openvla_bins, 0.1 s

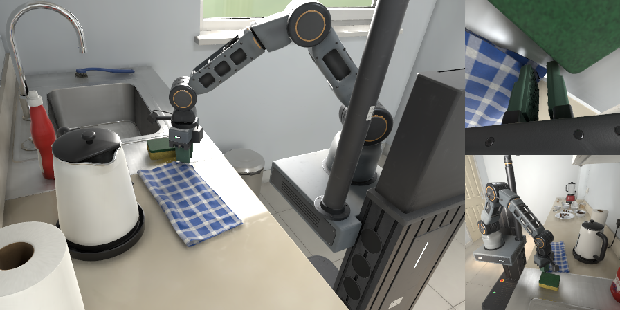R -135 2 976, -6 84 54, 23 -51 83, 13. Camera 557, 7 -84 -54

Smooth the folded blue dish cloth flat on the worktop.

130 121 120 128 130 129 35
